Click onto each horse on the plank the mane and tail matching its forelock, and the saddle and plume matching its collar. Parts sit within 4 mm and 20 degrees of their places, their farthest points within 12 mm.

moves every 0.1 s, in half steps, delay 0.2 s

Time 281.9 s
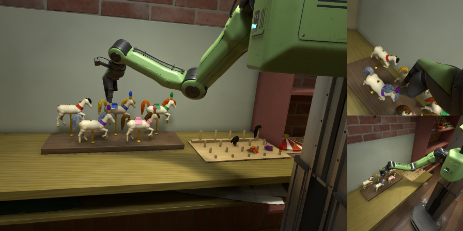C514 R437550498500600506453495588008t515530625i516562628m506543573r490540565e520526468

Ri500506499
hold
hold
B499500500
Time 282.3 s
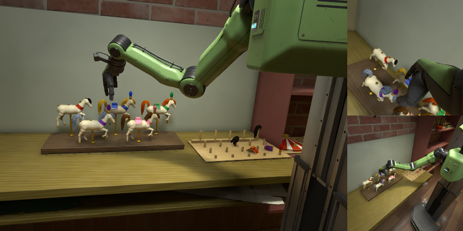C514 R437546498500600506454495588037t515511624i515582626m506543574r490540566e519525469

B494500495
B483500486
B471501474
R511496502 B459501463
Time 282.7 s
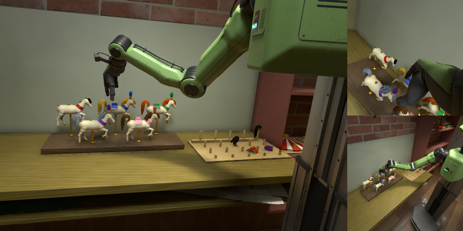C514 R438547499500600506454495589037t515511624i515582626m506543574r490540566e520525469

B450502455
B442503449
R501498498 B437503443
R501498498 B433504442
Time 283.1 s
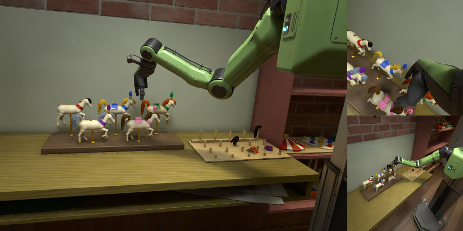C514 R472547512501600506464495593037t515511624i515582626m506543574r490540566e545525472

R503498499502500501500 B432504441
B434504443
R501498498 B438503447
B443503452
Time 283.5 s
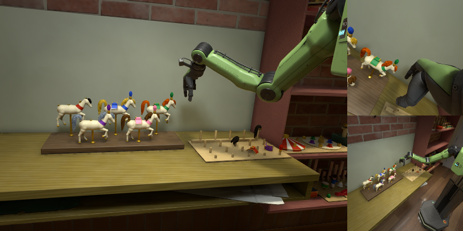C514 R525547525502600506481494598037t515511624i515582626m506543574r490540566e589525473

R494500498 B452502459
B462502467
R494502500 B473501477
B485501489
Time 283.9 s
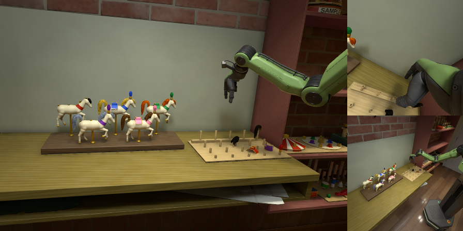C514 R568546527502600506495494600037t515511624i515582626m506543574r490540566e627525467

R491502502
hold
R496502501
R502500499500500500500
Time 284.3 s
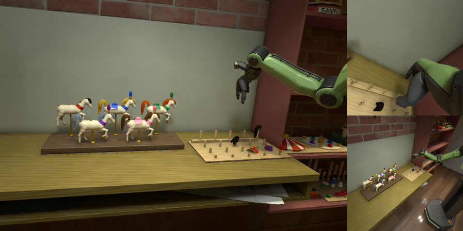C514 R577546526502600506497494600037t515511624i515582626m506543574r490540566e638525464

R505498497500500500500
hold
hold
hold
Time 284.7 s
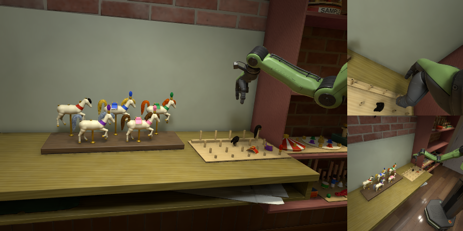C514 R577546527502600506497494600037t515511624i515582626m506543574r490540566e638525464

R501524498501496498500
R502550492501490498500
R501578488501484498500
R499596487501480498500
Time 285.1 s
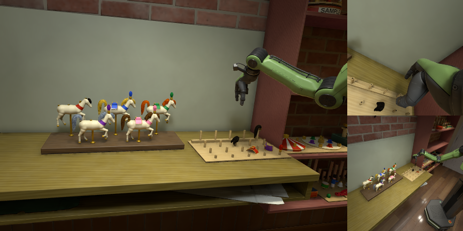C514 R577548527503600506496494600037t515511624i515582626m506543574r490540566e638525463

R500606485502480501500
R502602486501482502500
R503578488501486504500
R500552492501490504500
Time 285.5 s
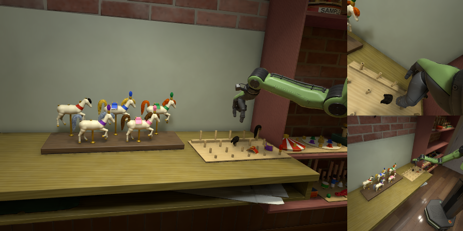C514 R577567524503600507483494598037t515511624i515582626m506543574r490540566e643531458

R499526496501494502500
R499512498
R498504499
R500502500
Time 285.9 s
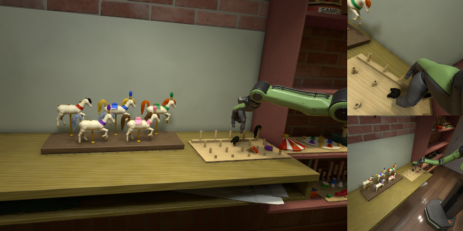C514 R578579522500600507476493597037t515511624i515582626m506543574r490540566e646534454

hold
hold
R500518500498500501500t500507500i500496500
R502538501
R502550501495500503500i500496500
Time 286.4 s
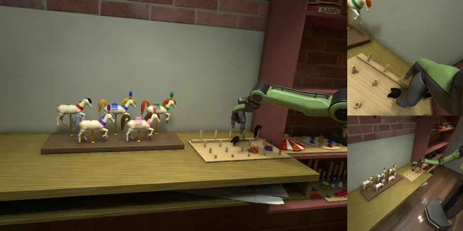C514 R578580522500600507476493597037t515511624i515582626m506543574r490540566e646534454

R502550501t500504500i500495500
R502538501t500503500i500495500
R502522501499498502500t500503500i500494500
R501510498t500504500i500494500
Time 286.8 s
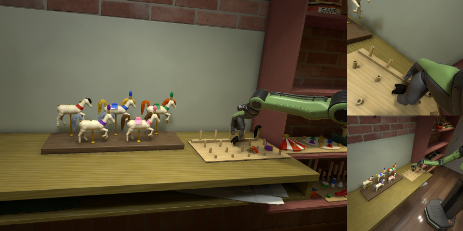C514 R578589522499600505476495597028t515517624i515578626m506543574r490540566e644535452

Rt500504500i500494500
Rt500504500i500494500
Rt500504500i500494500
Rt500505500i500494500
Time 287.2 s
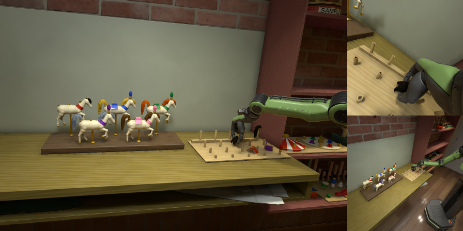C514 R578592522498600504475495597021t515521624i515571626m506543574r490540566e644536452

Rt500505500i500498500
Rt500503499i500495498
Rt500507498i501490497m500500498r500500498
Rt501512497i502485496m500500497r500500497
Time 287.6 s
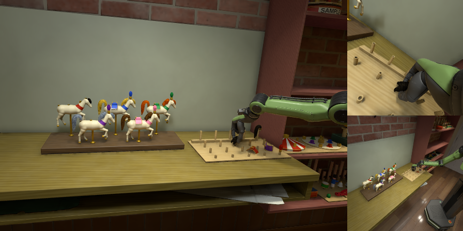C514 R578592522498600504475495597015t515525625i515567626m506543574r490540566e644536452

Rt501513497i502486496m500500497
R500498500t501513497m500500497r500500497
R500490500t501513497m500500497r500500497
R500480500501502498500m500500497
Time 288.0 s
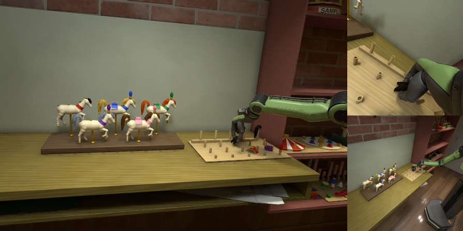C514 R578592522498600504475495597013t515526624i515563625m507543572r490540564e644536452

R500472500m500500497r500501497
R500462500502502499500
R503440505503504497500m500500497r500501497
R507422512504508495500
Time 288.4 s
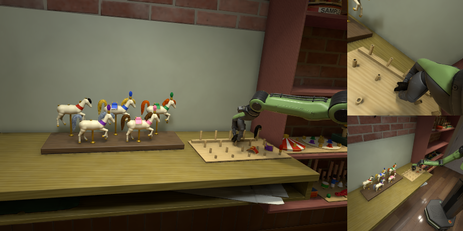C514 R578590522499600505476495597012t515526624i515563625m507544569r490540561e645535452

R512410522504514493500m500500497r500501498
R518408532502518492500
R521406537502522492500
R524404540502524494500m500501499r500501499
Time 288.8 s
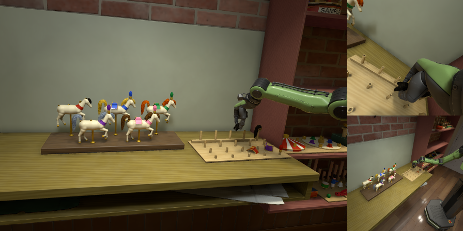C514 R580574525502600508481493598012t515526624i515563625m507544565r490542557e646532456

R526404541501524496500
R526406539502524499500
R526408539502524501500
R525412536503524503500
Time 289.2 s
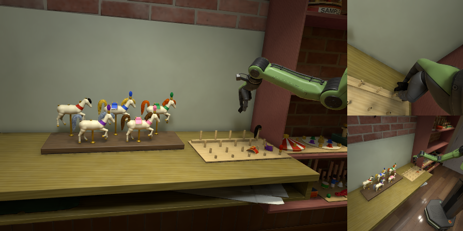C514 R584554533508599508498492600012t515526624i515563625m507544563r490543556e642525465

R521430529501518502500
R515450519501512502500
R510474509502506501500
hold
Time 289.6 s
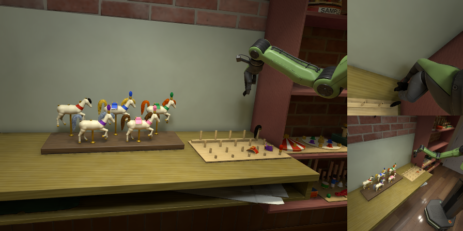C514 R589536541508599508514491599012t515526624i515563625m507545563r490543556e640516472

hold
hold
hold
hold
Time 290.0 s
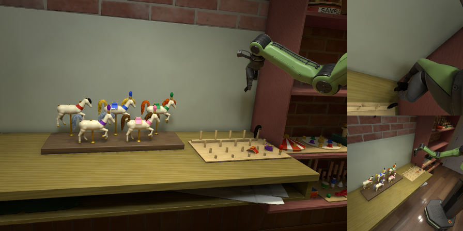C514 R591533542507599509517490598012t515526624i515563625m507545563r490543556e640515473

hold
hold
R498500499
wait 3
B502500502
B509500508
B519500514
B529500518
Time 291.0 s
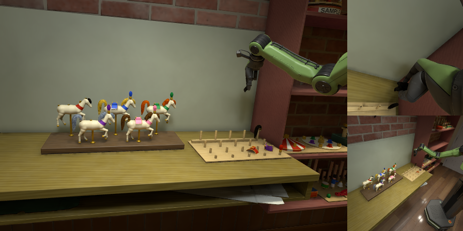C514 R589533542507599509516490598012t515526624i515563625m507545563r490543556e639515473

B539500520
R496502501 B548500527
B555501535
R496500498500500500500 B560501542
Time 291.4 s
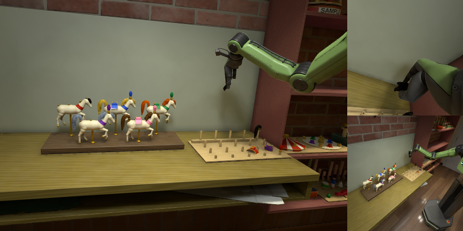C514 R561533542506599510507490599012t515526624i515563625m507545563r490543556e620515477

B565501546
R495500497 B569501549
B570502554
B570502556
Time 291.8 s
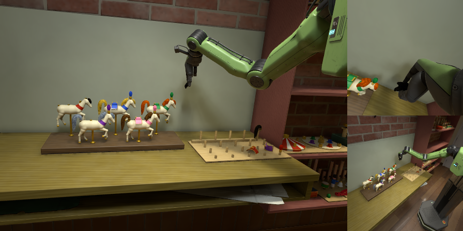C514 R512533539505599510494490599012t515526624i515563625m507545563r490543556e582515482

B568502555
B565502552
B561502551
B555501546
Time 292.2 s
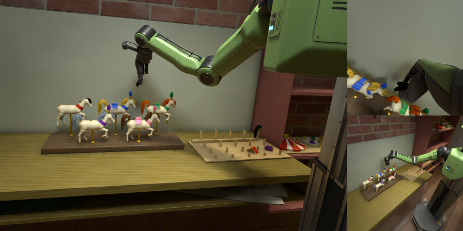C514 R458534527503599511478490597012t515526624i515563625m507545563r490543556e535515482

B548501540
B539500533
R506496500 B530500527
B520500518
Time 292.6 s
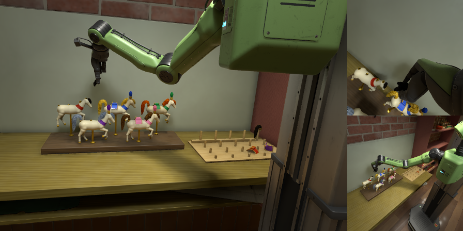C514 R417534511502599511466490593012t515526624i515563625m507545563r490543556e498515476

B510500511
R507498502
hold
R503498500t500513496i501489497m500501499
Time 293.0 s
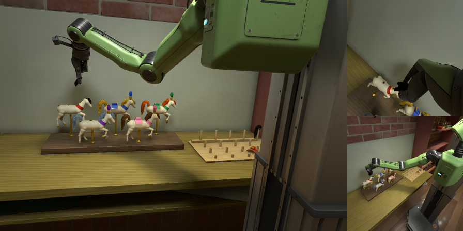C514 R405533505502599511462490592012t515526624i515563625m507545563r490543556e483515472

hold
hold
hold
hold
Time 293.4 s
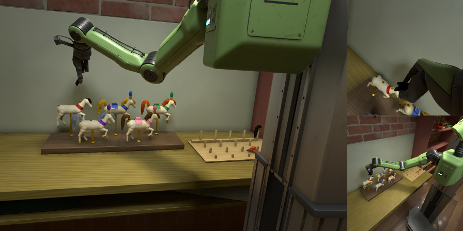C514 R405533505501599511462490592012t515527624i515564625m507545562r490543556e484515472

hold
hold
hold
R495518512496506501500
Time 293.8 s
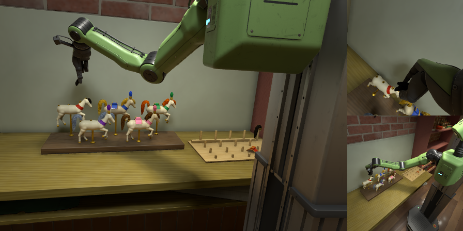C514 R405533505501599511462490592012t515528624i515564625m507545562r490543556e483515472

R492538526493512504500
R487558539491518505500
R485568543491518508500
R488562532493512507500
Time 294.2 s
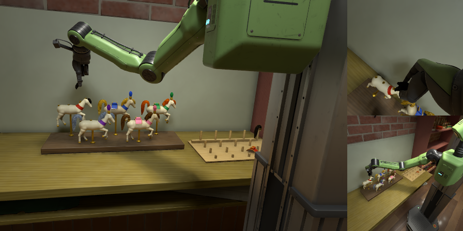C514 R404539508500600508467492594012t515528624i515564625m507545562r490543556e483515472

R495546515
R501530504500502503500
R503522500
R501516499500500500500
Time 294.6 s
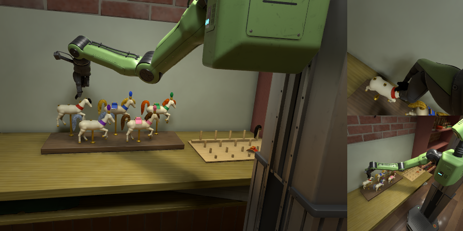C514 R402550514498600504475496597013t515527624i515564625m507545562r490543556e481515470

R500516500500498500500
R500516500
R500514500
R500512500t502513497i502487496
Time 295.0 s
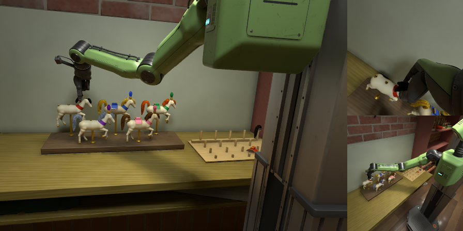C514 R402554514497600503474496597014t514526624i515565626m507545562r490543556e482516470

R500512497
R499508499500500500500
hold
hold
